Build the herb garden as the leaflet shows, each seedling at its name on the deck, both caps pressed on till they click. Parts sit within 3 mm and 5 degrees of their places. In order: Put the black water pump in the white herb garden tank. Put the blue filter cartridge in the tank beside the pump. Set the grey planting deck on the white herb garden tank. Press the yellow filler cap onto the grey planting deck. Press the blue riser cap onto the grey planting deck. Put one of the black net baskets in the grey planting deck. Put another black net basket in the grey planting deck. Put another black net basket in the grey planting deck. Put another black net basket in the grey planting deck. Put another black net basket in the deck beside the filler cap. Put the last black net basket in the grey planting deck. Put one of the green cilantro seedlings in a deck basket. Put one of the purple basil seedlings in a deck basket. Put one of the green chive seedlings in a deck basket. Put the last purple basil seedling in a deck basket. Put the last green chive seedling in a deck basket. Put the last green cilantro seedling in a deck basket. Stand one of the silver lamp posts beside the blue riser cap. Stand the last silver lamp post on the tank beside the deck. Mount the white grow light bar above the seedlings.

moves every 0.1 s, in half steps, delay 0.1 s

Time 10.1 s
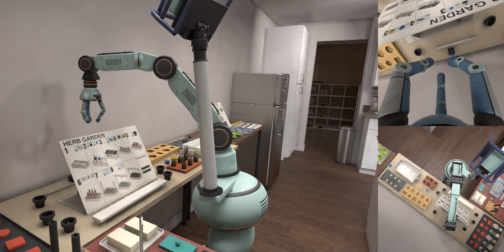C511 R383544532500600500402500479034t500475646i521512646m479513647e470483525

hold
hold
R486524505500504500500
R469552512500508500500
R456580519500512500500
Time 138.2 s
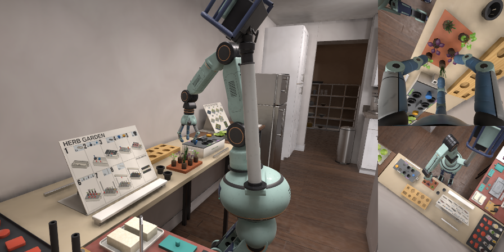C511 R496581590501600501412500547061t500462646i533519646m467519647e542464543

R440514389496496502500
R441520387
R442528391496496502500
R444538393498496502500
R449552404498496502500
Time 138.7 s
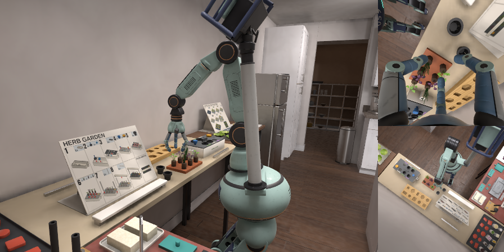C511 R480587561501600501410500543061t500462646i533519646m467519647e540464539

R456564416
R472564448496498502500
R486556473498496502500
R495534490
hold
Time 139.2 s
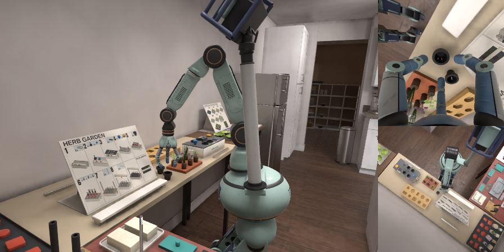C511 R472602545501600501409500541061t500462646i533519646m467519647e524469539

hold
hold
hold
R502520502
R502540504
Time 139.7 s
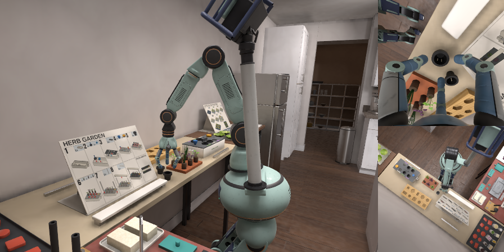C511 R472603545500600500409500541061t500462646i533519646m467519647e523469539

R502548504
R500542502
R500524500
R500508500
hold
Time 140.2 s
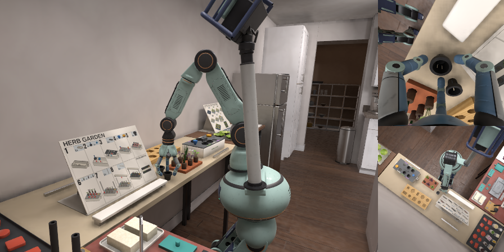C511 R472612546500600500409500541061t500462646i533519646m467519647e515474541

hold
Rt500504500i496498500m504497500
hold
Rt500504500i496498500m504497500
Rt500504500i496498500m504498500
Rt500504500i496498500m504498500
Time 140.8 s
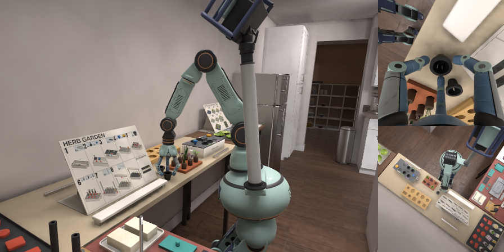C511 R472612546500600500409500541052t500466646i530517646m471517647e515474541

Rt500504500i496498500m504498500
Rt500504500i496498500m504498500
Rt500499500i500500501m501500500
Rt500503499i496497498m505497498
Rt500507497i490494496m509494496
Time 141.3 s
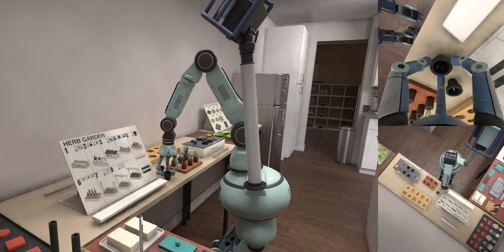C511 R472612546500600500409500541045t500469647i527515647m474515647e515474541

Rt500510497i487493495m512493495
R500492500
R500480502i489493496
R501452508500502500500
R502426520
